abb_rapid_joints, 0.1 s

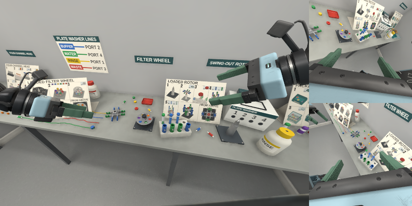R joints 76 65 -24 134 -84 80 6, 366 -216 439, 57 56 -60, 80 -55 23, 110. L joints 48 63 -14 126 -78 73 13, 393 227 343, 36 -72 -60, -69 -63 35, 110. Torso joints 514. Base. Camera 104 -5 592, 79 -5 -61, -6 -100 0
T_ROB_R: MoveAbsJ [76.0,65.2,-23.8,134.3,-84.3,79.8,5.7], vmax, fine, tool0;
T_ROB_R: g_MoveTo 110.0;
T_ROB_L: MoveAbsJ [47.7,63.1,-13.9,126.4,-78.5,72.9,13.0], vmax, fine, tool0;
T_ROB_L: g_MoveTo 110.0;
Set_torso [513.8];
Set_base [0.0,0.0,0.0];

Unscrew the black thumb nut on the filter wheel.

T_ROB_R: MoveAbsJ [76.2,65.0,-24.0,134.2,-84.4,79.9,5.7], vmax, fine, tool0;
T_ROB_L: MoveAbsJ [47.7,63.1,-13.8,126.3,-78.4,72.8,12.8], vmax, fine, tool0;
Set_base [18.0,34.3,-3.5];
